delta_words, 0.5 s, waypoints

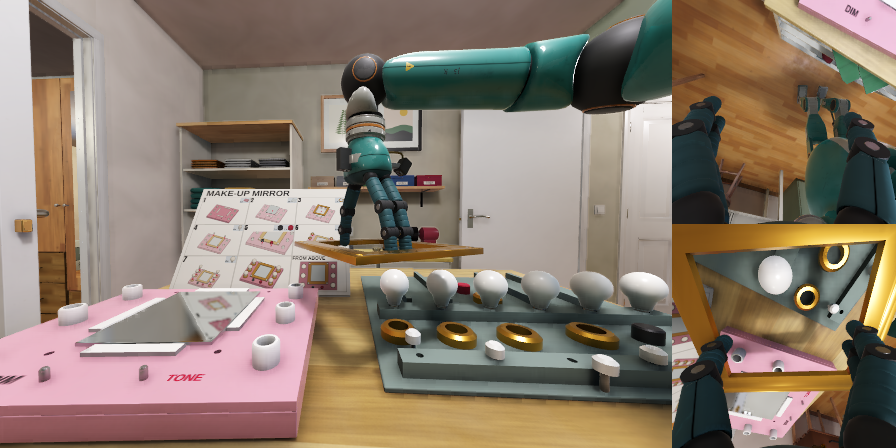R 45 33 341, 1 100 0, 44 -1 -90, 123, tips 0 -67 148, 12 73 147, -12 73 147. L -358 -45 14, 0 100 0, 94 0 34, 126, tips 0 75 145, 12 -74 147, -12 -74 147. Base. Head -20 2. Camera 172, 0 3 100, 100 0 0

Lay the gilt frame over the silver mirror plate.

R left 119 down 1 near 15 cw 11 open 3t500474487i500519490m500519490 L right 0 tipaway 0
